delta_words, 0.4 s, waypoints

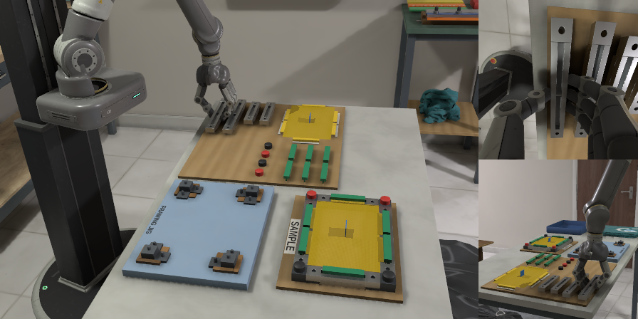R -113 746 1619, 4 100 -1, 98 -4 -21, 25, tips 0 -24 174, 30 24 177, 0 24 177, -30 25 177. Camera 782, -3 50 86, 100 5 0

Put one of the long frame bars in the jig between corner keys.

R up 11 close 15t500517494i500489497m500489497r500489497
